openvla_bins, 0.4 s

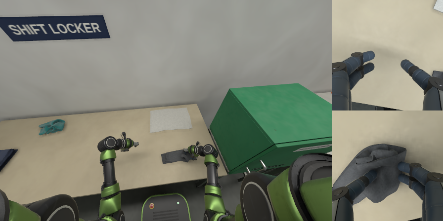R 181 360 889, -17 59 79, 86 47 -17, 36, tips 0 -27 145, 12 26 146, -12 26 146. L -256 268 808, -3 45 89, 96 -25 16, 45, tips 0 32 146, 12 -30 147, -12 -31 147. Base. Head -5 48. Camera 1732, 0 -67 -74

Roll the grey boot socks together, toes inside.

127 128 129 128 128 128 72 128 128 128 128 128 128 128 128 128 128 128 128 128 128 128 92 128 128 128 128 128 128 128 128 128 128 128 128 128 128
